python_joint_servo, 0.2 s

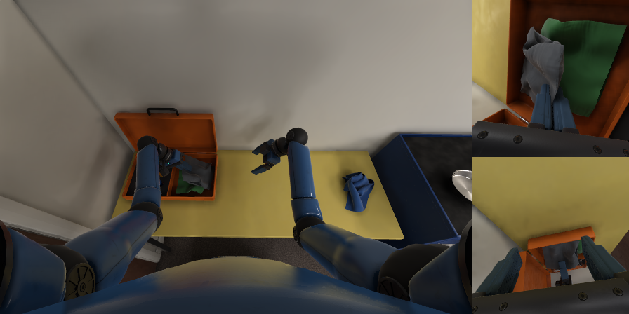R joints 0 16 87 36 -98 -79, 543 -88 155, 5 58 -81, -100 7 -1, 90. L joints 16 23 63 31 -95 -15, 555 228 74, 0 -53 -85, 0 85 -53, 7. Torso joints 774. Base. Head 0 57. Camera 100 0 887, 54 0 -84, 0 -100 0
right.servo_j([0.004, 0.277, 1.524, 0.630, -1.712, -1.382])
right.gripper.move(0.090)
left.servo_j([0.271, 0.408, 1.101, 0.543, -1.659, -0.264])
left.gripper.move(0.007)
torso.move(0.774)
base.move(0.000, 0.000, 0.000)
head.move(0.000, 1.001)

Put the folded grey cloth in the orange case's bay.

left.servo_j([0.309, 0.441, 1.002, 0.592, -1.642, -0.327])
left.gripper.move(0.000)
